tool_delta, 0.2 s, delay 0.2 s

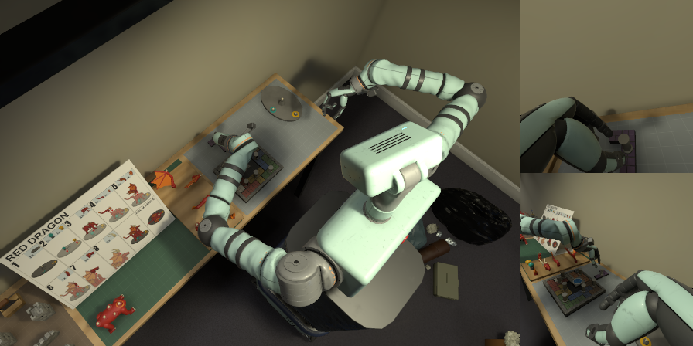R 305 1043 687, -20 79 -58, -95 0 32, 13, tips 13 21 105, 13 58 106, 5 37 62. L -57 1184 655, 11 91 40, 96 0 -27, 13, tips 12 -22 104, 13 -57 105, 5 -36 62. Base. Camera 1265, 6 91 40, 100 -6 0

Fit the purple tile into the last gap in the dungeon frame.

R499499500t500500500i500500500m500499500 L503478500500506500499t500501500i500501500m500500500
